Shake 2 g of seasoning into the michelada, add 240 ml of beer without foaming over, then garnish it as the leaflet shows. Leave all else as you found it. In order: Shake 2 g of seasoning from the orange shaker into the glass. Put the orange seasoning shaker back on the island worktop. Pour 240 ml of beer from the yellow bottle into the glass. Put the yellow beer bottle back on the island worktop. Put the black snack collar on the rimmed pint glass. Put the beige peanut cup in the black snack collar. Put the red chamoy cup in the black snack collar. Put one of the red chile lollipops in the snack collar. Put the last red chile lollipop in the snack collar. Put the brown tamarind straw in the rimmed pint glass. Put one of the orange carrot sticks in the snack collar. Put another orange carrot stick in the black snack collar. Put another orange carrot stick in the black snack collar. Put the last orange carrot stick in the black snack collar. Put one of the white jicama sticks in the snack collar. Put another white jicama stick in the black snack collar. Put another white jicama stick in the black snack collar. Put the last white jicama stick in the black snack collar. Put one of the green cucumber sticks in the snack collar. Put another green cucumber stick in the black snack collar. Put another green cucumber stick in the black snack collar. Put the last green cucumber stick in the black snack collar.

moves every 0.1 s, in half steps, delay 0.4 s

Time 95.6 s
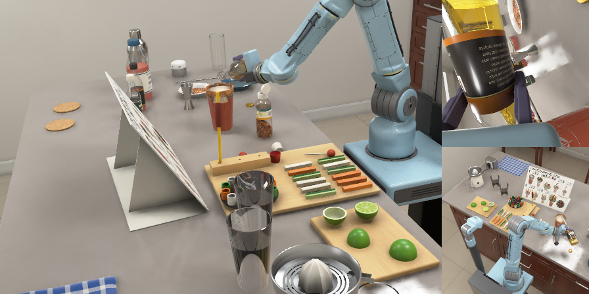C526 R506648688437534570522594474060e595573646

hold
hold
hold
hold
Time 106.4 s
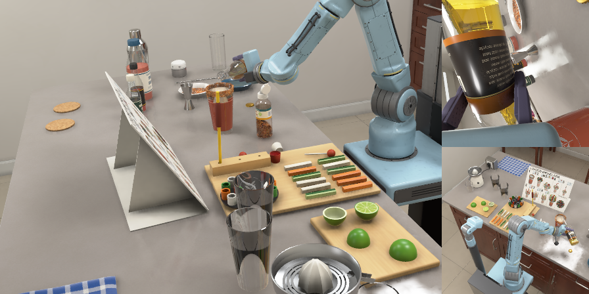C526 R506648688437534570522594474060e595573646

hold
hold
hold
hold
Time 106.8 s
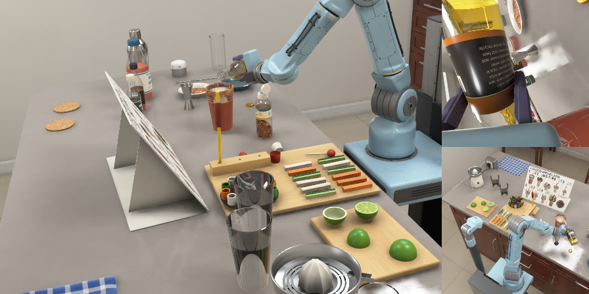C526 R506648688437534570522594474060e595573646

hold
hold
hold
hold
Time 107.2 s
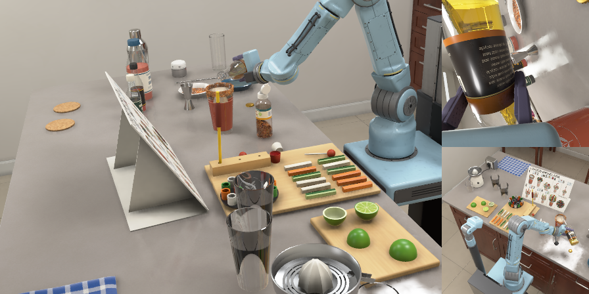C526 R506648688437534570522594474060e595573646

hold
hold
hold
hold
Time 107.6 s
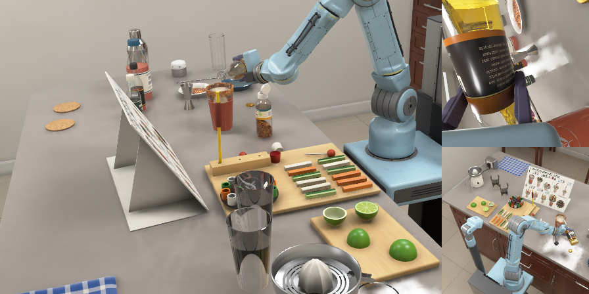C526 R506648688437534570522594474060e595573646

hold
hold
hold
hold
